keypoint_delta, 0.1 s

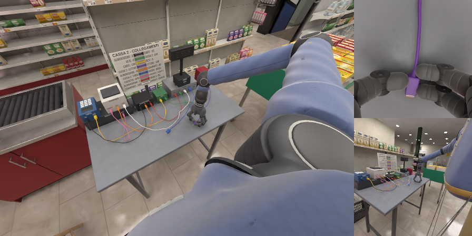R 139 781 607, -4 100 -7, 81 -1 -59, 8, tips 0 -17 158, 15 12 159, -15 15 160. Base. Head -36 50. Camera 783, 0 77 64, 100 0 0

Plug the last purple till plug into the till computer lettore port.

R500486501507500496494500505t500513493i500491496m500489495 B500500500
